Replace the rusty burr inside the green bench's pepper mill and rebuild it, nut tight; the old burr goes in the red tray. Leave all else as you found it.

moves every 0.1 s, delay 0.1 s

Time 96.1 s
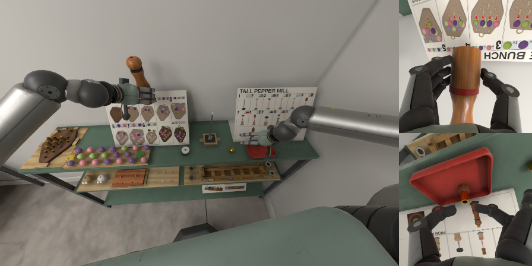C550 R583641355503589545401496515032t500474629i523602629m500524631r477603629e637547282 L440580374524553581404500529052t500536645i523468646m500466646r477470647e373566266

R501514504t500502500m500498500
R501512502t500505500m500495500
R500509501501500500500m500495500
R499504500t500504500m500495500
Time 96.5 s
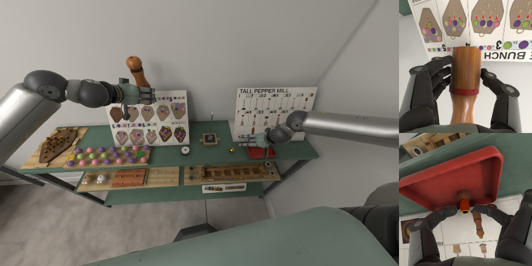C550 R583647357503589545401496515027t500477629i523603629m500521631r477603629e635548285 L440580374524553581404500529052t500536645i523468646m500466646r477470647e373566266

Rt500503500m500495500
R500499499m500495500
Rt500503500m500495500
Rt500504500m500495500
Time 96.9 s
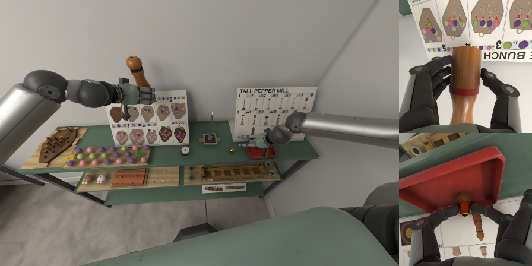C550 R583648358503589546401496515018t500480629i523603629m500516631r477603629e635549285 L440580374524553581404500529052t500536645i523468646m500466646r477470647e373566266

Rm500495500
Rt500500499m500499500
Rt500501498i500499501m500497498r500498501
R499498499t500503497i500494505m500494496r500495505
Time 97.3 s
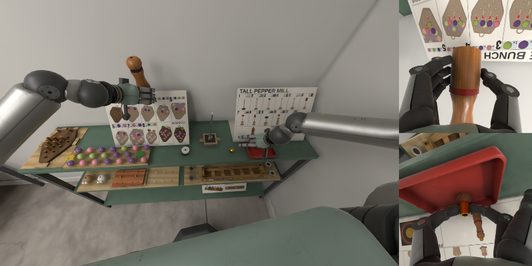C550 R583648358503589546401496515014t500482630i523603629m500513631r477603629e635549285 L440580374524553581404500529052t500536645i523468646m500466646r477470647e373566266

R499492499t500505497m500492495r500494505
R498484499i500494505m500493496r500494505
R492473499t500505498i500494505m500493497r500494505
R484464499i500494505r500494505
